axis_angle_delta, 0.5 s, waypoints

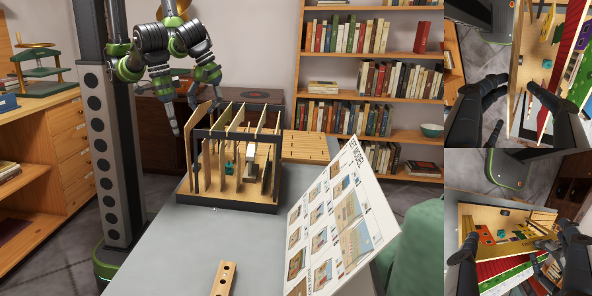R 316 -378 249, -1 56 -83, -36 77 53, 126, tips 0 -75 146, 12 74 147, -12 74 146. L 384 -284 242, -16 1 -99, 99 1 -16, 28, tips 0 23 145, 12 -22 147, -12 -22 146. Base. Camera 668 -1304 529, -20 91 -38, 98 21 0

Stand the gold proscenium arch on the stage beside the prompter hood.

right position: 0.0 0.0 0.0; gripper: 12.6; thumb: 0.0 0.0 0.0; index: 0.0 0.0 0.0; middle: 0.0 0.0 0.0
left position: 0.5 1.3 4.3; rotation: -0.73 0.62 -0.28 6.2; gripper: 2.9; thumb: 0.0 0.0 0.0; index: 0.0 0.0 0.0; middle: 0.0 0.0 0.0
base: 0.0 0.0 0.0
